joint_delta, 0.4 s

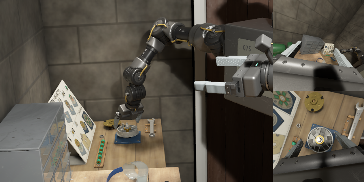R joints 51 94 -101 94 -40 -31 0, 223 -770 83, 0 -50 -87, -100 -1 0, 110. L joints 56 59 -15 124 -49 14 -70, 506 215 595, 44 -89 -7, -87 -45 22, 110. Torso joints 904. Base. Camera 1101 949 865, -46 -83 -31, -87 50 -6

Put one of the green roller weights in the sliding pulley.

R487535510532612499301443 L502498498498499499499500 B500500500
